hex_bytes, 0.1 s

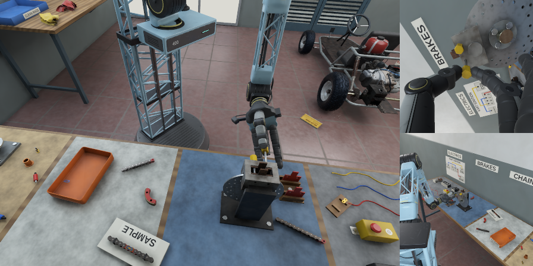R 210 472 384, -13 0 -99, 42 91 -5, 11, tips 0 -19 175, 30 97 175, 0 16 177, -30 97 175. Camera 676, 3 74 68, 100 -3 0

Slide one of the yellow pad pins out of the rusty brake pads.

8067FE7F3801801800FFF8007D681E8007E480B80082E8338007E480B
